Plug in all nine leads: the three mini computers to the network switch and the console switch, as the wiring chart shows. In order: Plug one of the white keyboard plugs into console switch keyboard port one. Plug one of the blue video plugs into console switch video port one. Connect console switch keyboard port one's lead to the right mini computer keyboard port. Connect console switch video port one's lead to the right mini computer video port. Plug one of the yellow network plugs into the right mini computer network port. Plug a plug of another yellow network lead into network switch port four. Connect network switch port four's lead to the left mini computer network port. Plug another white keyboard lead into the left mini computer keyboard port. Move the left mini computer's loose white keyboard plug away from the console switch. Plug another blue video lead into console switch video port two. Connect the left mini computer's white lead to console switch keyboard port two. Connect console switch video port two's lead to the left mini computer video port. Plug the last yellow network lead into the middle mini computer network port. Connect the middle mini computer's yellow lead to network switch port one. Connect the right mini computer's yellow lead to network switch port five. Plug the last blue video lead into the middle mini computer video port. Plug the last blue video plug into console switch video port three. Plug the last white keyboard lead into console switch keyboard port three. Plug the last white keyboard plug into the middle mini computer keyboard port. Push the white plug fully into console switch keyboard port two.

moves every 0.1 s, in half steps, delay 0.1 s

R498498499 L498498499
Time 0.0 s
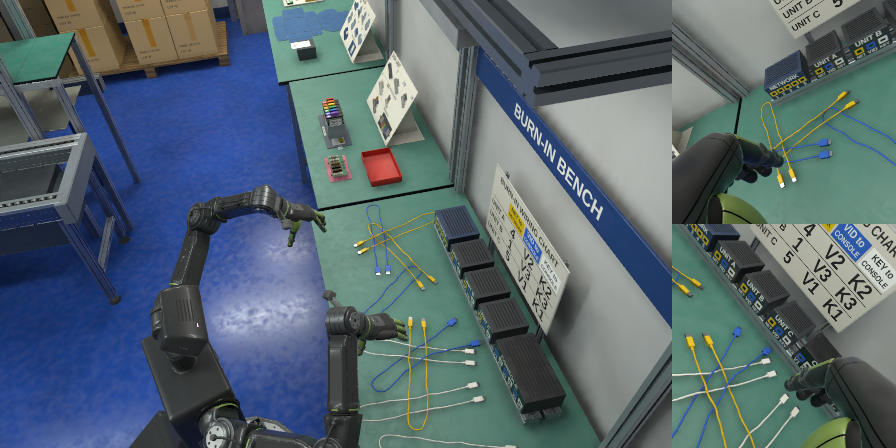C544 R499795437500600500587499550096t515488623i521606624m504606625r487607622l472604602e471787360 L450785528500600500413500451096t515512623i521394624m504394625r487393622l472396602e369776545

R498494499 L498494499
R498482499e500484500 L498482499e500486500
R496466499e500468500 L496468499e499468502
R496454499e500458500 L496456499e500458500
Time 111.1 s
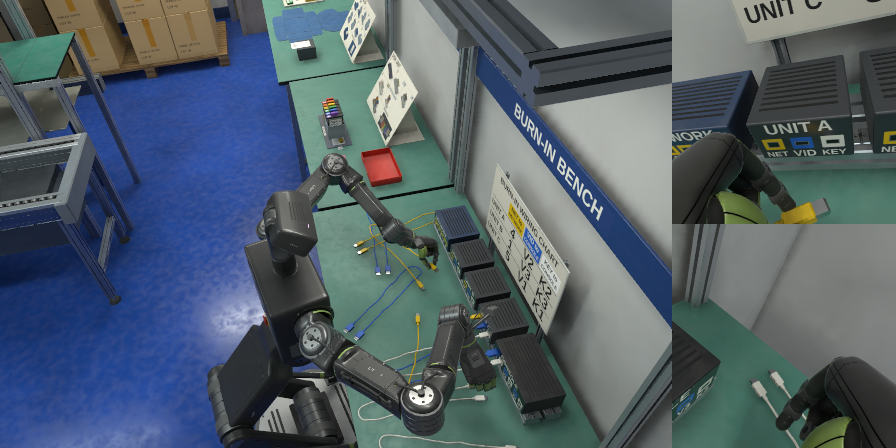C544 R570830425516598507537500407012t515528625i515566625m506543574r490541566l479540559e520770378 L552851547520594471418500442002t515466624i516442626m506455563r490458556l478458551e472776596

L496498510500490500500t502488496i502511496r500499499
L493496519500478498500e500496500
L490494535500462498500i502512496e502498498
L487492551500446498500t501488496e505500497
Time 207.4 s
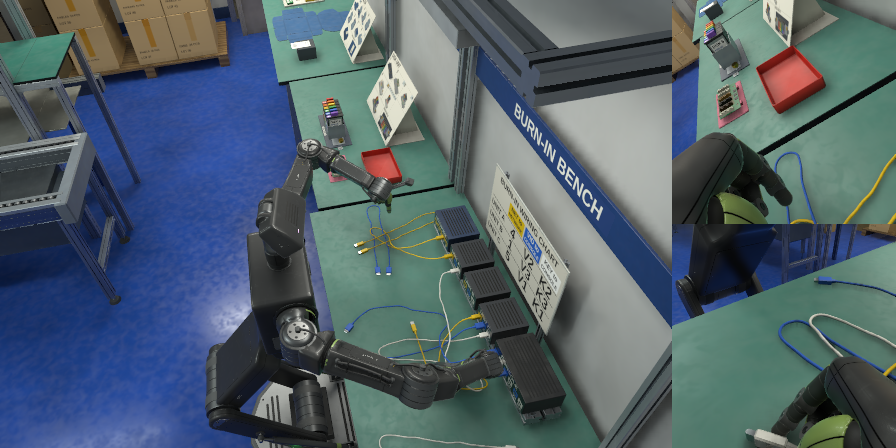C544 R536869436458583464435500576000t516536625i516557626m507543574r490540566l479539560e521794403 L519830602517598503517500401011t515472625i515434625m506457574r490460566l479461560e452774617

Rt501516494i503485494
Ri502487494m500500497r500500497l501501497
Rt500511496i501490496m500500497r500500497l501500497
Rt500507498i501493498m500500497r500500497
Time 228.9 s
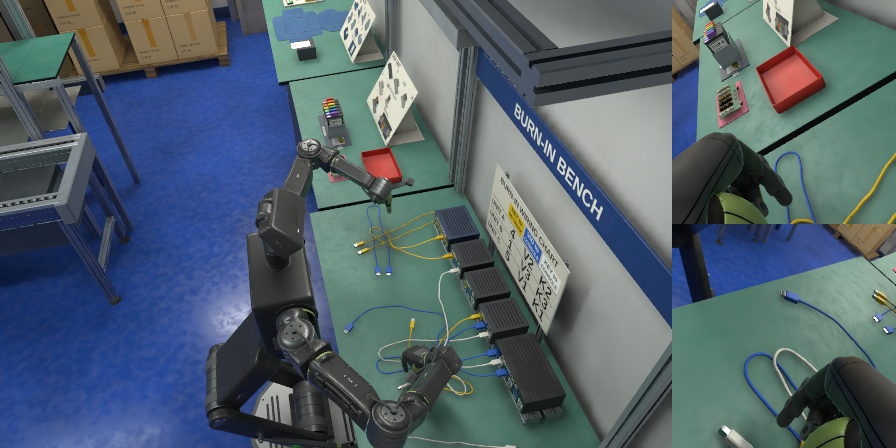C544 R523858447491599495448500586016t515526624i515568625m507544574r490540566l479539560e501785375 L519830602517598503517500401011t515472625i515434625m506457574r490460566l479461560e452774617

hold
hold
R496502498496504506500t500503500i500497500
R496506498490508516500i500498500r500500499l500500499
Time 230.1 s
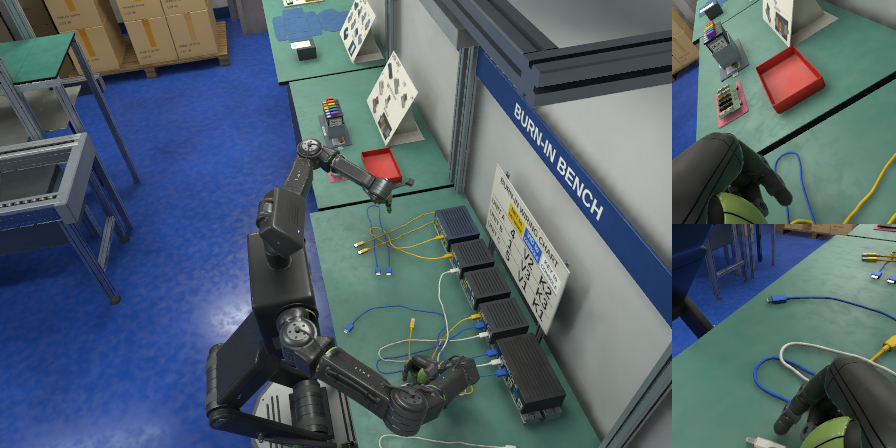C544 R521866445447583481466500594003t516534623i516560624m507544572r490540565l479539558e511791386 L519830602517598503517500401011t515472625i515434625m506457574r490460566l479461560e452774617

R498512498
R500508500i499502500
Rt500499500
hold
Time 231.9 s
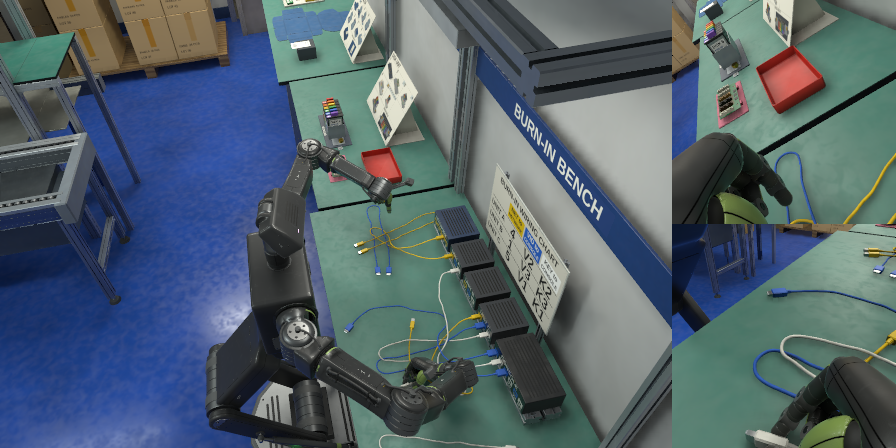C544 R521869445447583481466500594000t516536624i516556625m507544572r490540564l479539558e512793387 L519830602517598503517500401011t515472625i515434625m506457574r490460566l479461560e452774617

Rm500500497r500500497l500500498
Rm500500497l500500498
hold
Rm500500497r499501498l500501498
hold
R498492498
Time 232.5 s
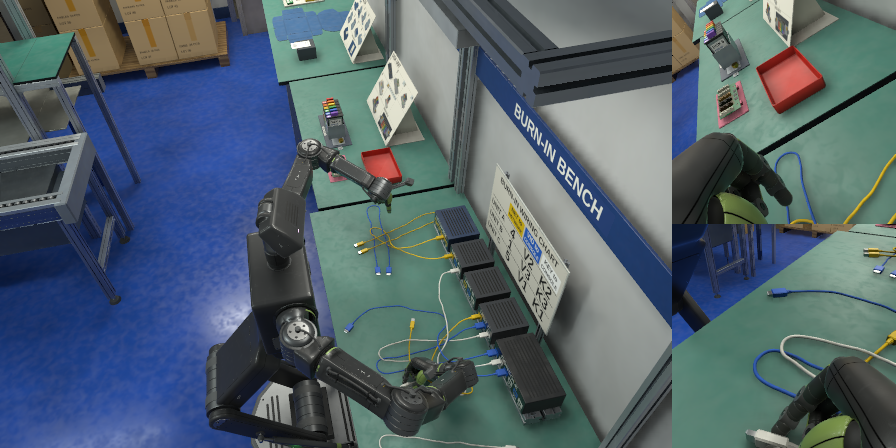C544 R521869445447583481466500594000t516536624i516556625m507544567r490540560l479540554e512793387 L519830602517598503517500401011t515472625i515434625m506457574r490460566l479461560e452774617

R498482500498498500500m500500499r500501499l500501499e502482502
R498466502496490496500
R498456504492478494500
R496450506484460488500t501506498i501494498r500501499
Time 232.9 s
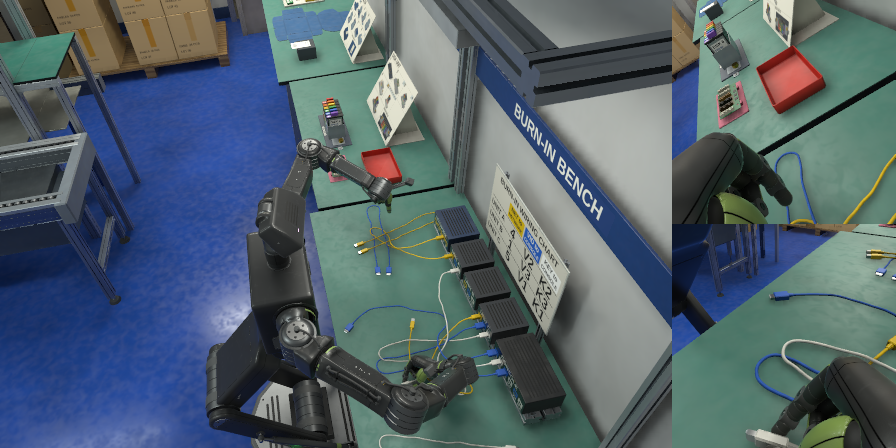C544 R521864445450583477461502592000t516536624i516556625m507544566r490541559l478541553e513788388 L519829602517598503517500401011t515472625i515434625m506457574r490460566l479461560e452774617

R494448506478444480500t501508498i501493498m500500498l500500499
R498452504478436474500t501509497i501491497r500501498
R504462502480436474500t501510497i501490496m500501498l500501499
R514474496482438472500t501511497i502488496
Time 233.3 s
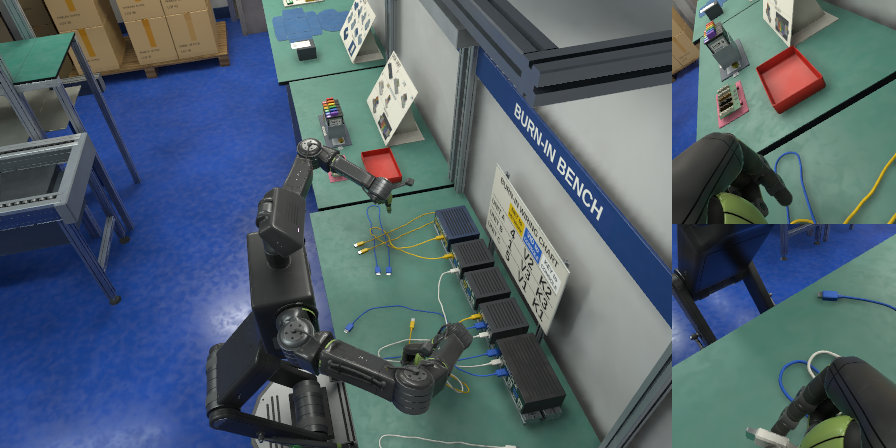C544 R522854445479583449430524567000t516536624i516556625m507544564r490542557l478541552e518777398 L519830602517598503517500401011t515472625i515434625m506457574r490460566l479461560e452774617

R524484492486436470500t501513496i502487495
R532492490490436468500t501509497i501492497m500500499r500501499l500500499
R536496486494438468500t501507498i501493498
R538498484498436466500t501505499i501495499l501500500e494470504
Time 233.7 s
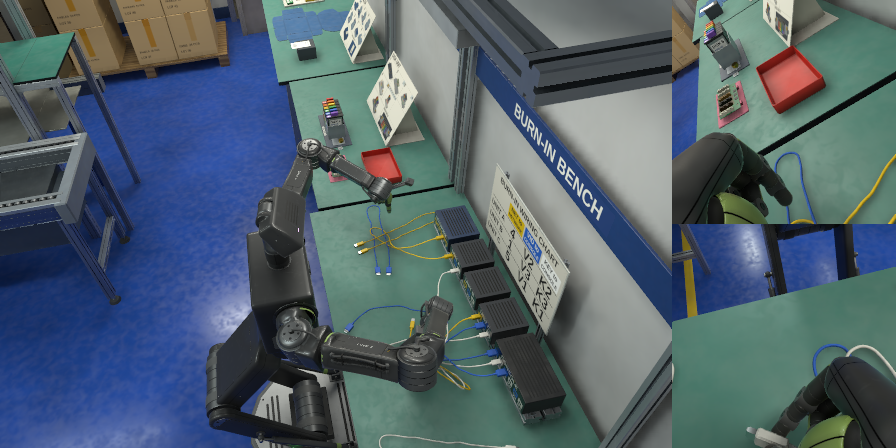C544 R528851443520578441416545531000t516537624i516556625m507545563r490543556l478542551e520772404 L519830602517598503517500401011t515472625i515434625m506457574r490460566l479461560e452774617

R540500482502436466500m500499501r500499501e488472490
R540500480506436468500t501506498i501493497e482496464
R540500480508438468500t501508497i501491496e476520438
R542502478512438468500t501509497i501490496m500501500r499501499e464536418
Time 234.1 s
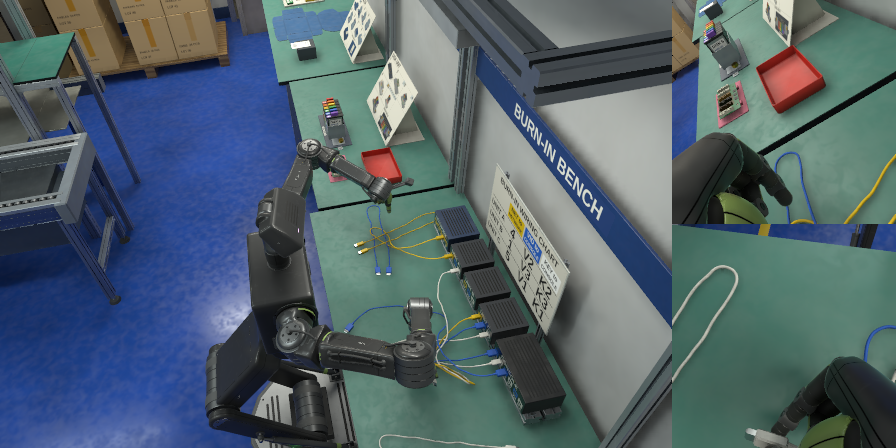C544 R539851441563567461425566492000t516536624i516556626m507544564r490542557l478542551e517768401 L518830602517598503517500401011t515472625i515434625m506457574r490460566l479461560e452774617

R544502478516438470500t502511496i502489496m500501499e448546402
R544502478520438472500t502512496i502488496e428550392
R544502478522438474500t502513496e410552392
R546502478524436476500i502487495
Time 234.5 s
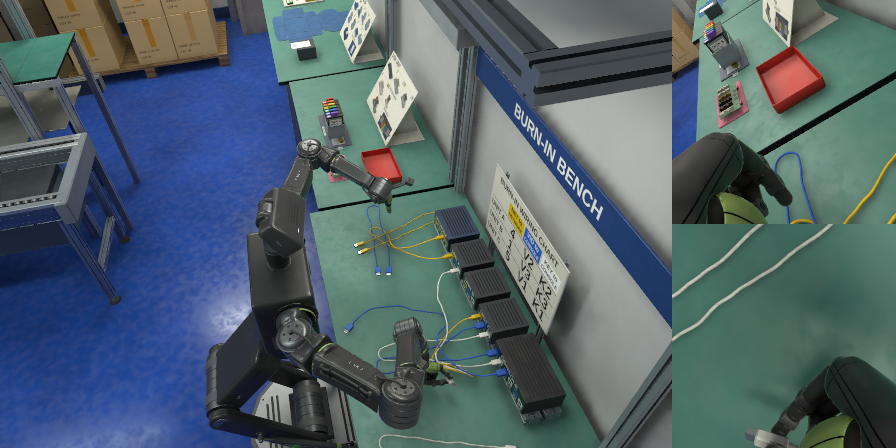C544 R550851438586552504451582471000t516537624i516556625m507545563r489543556l478542551e506777381 L519830602517598503517500401011t515472625i515434625m506457574r490460566l479461560e452774617

R550502476528436478500
R544502478526444482500
R540500480524452488500e442520464
R536500484522458492500
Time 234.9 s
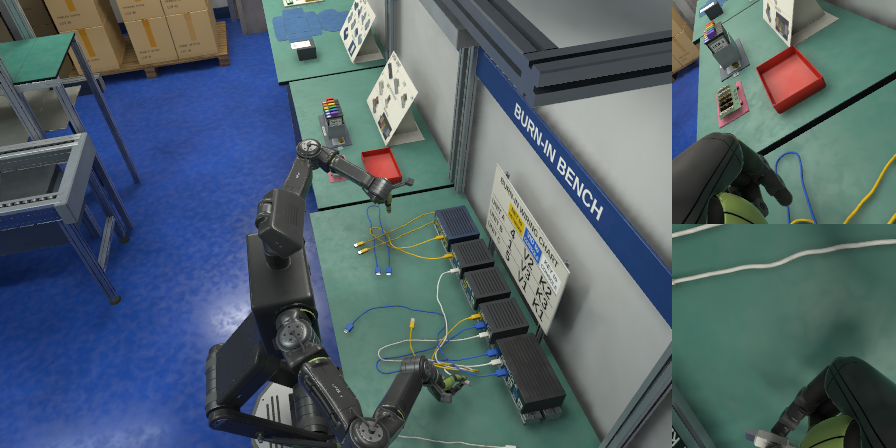C544 R560851435580533550480593471000t516537624i516556625m507545563r489543556l478542551e486784364 L518829602517598503517500401011t515472625i515434625m506457574r490460566l479461560e452774617

R534500486520464492500
R530498488518470494500
R526498490514474496500t502512496i502488496
R524498492514474496500t502507498i501493498l500500499
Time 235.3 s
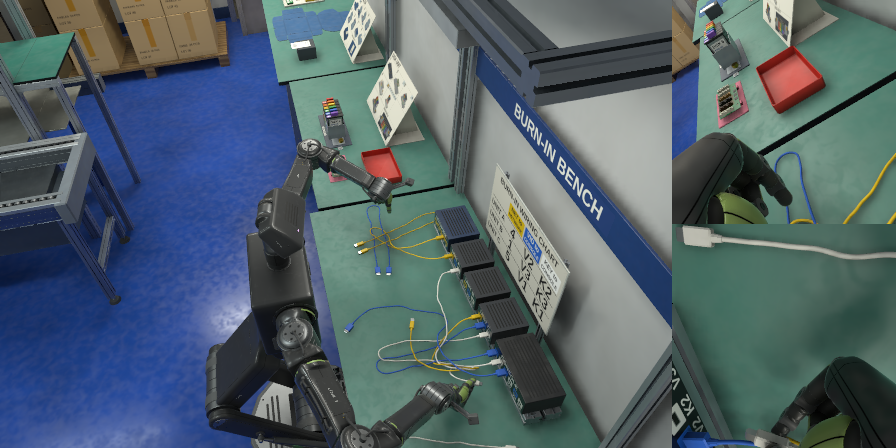C544 R567851433563519576492598482000t516537624i516555625m507545563r489543556l478542551e483786362 L519830602517598503517500401011t515472625i515434625m506457574r490460566l479461560e452774617

R526500492516470496500t502505499i501495499l500499500e512532508 Le500502500
R530502492518464498500i501494498m500499501r500499501e524546516
R532504492520460500500t501507498i501492497e538546526
R536504496520466498500t501510497i501490496r501500500
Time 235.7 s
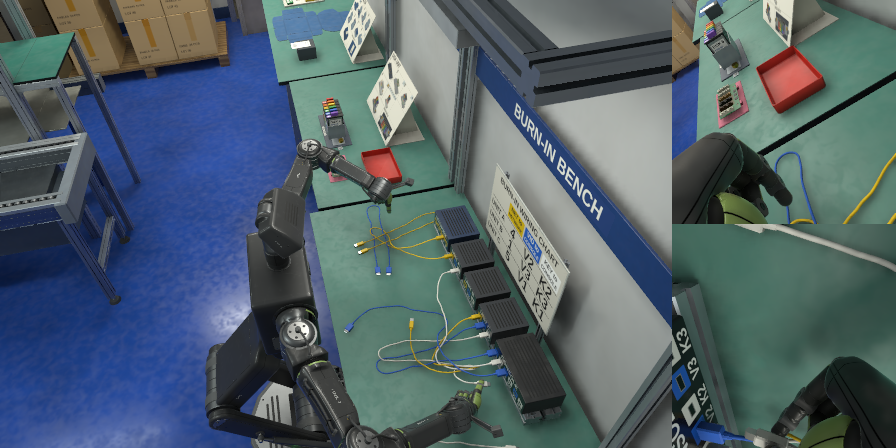C544 R572851432546510588495600491000t517536624i516556626m507545563r489543556l478541551e486792364 L519829602517598503517500401011t515472625i515434625m506457574r490460566l479461560e452774617

R538510502512482498500t502511496i502489496m500501499r500501499l500501500
R534514506504494498500t502513495i502488495
R524512506t502511496i502490496
R512508502t501506498i501494498
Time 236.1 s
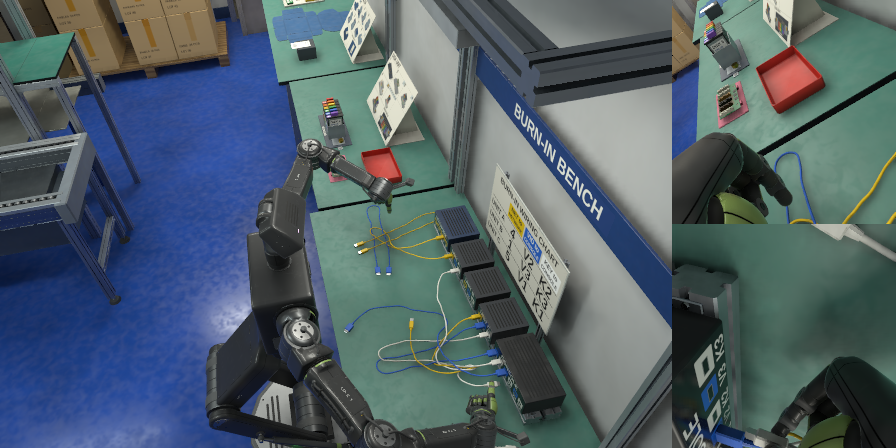C544 R581854432531500595497600501000t517537624i516555625m507545563r490543556l478542551e496800372 L519830602517598503517500401011t515472625i515434625m506457574r490460566l479461560e452774617

R504502500t501505499i501495499m499499501l501500500
Rr500499501l501499501
Rm500499502
hold
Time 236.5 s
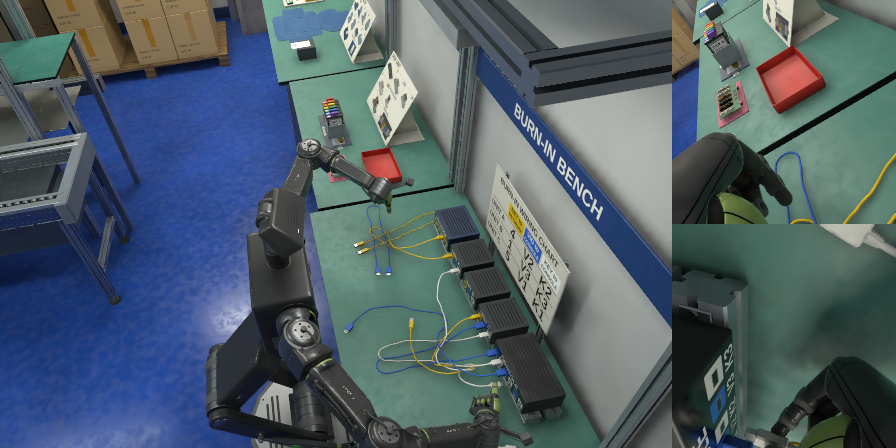C544 R582855432532500595497600501000t517536624i516556626m506544564r490543557l478541552e497800373 L519829602517598503517500401011t515472625i515434625m506457574r490460566l479461560e452774617

hold
hold
hold
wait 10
R500496500500498502500
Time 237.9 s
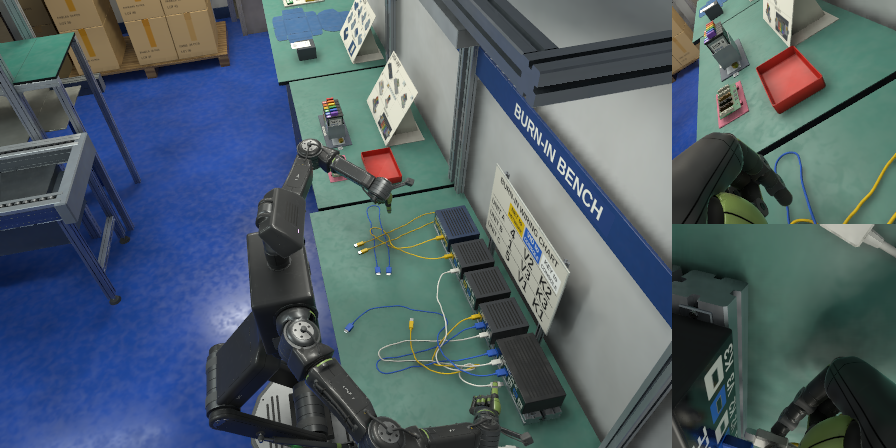C544 R582855432532501595497600500000t517536624i516556626m507544565r490542557l478541552e497800373 L519829602517598503517500401011t515472625i515434625m506457574r490460566l479461560e452774617

R504496500498494504500
R512496502496490504500
R516494502496486506500
R516494502496486508500
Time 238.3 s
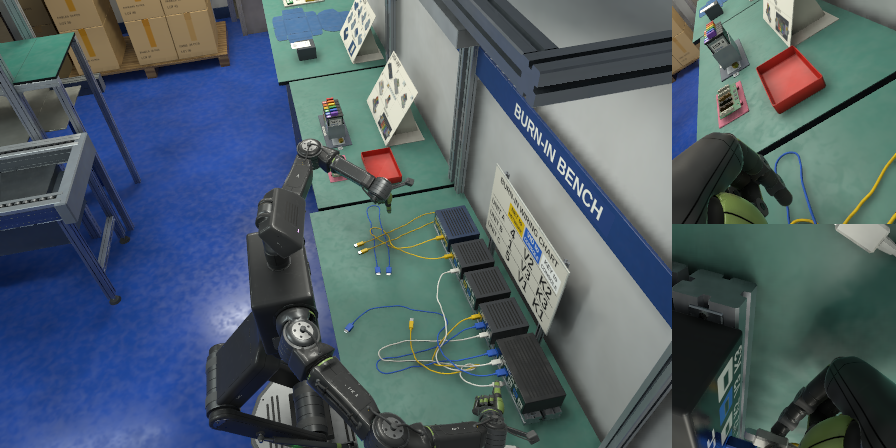C544 R584854432526503596494600498000t517536624i516556626m507544565r490542557l478541552e500800375 L519829602517598503517500401011t515472625i515434625m506457574r490460566l479461560e452774617

R514494502496488506500
R510496502
R508498502
R506498502
